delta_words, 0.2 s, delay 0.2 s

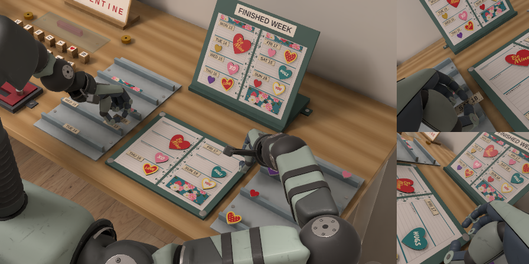R 94 982 915, -36 92 14, 17 -9 98, 14, tips 14 20 90, 14 58 91, 6 36 62, -8 34 55. L -176 979 1037, 30 93 -22, -59 0 -81, 3, tips 15 -26 91, 16 -47 92, 6 -37 58, -8 -35 51. Base. Camera 1011, 0 70 71, 100 0 0

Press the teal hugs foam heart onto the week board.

R right 93 up 3 near 13 tipnear 2 ccw 7 close 1t500502500i500500500m499500500r500500501 L right 79 up 1 near 41 tipaway 0 close 3t500497499i500503499m500500501r500500500 B500500500
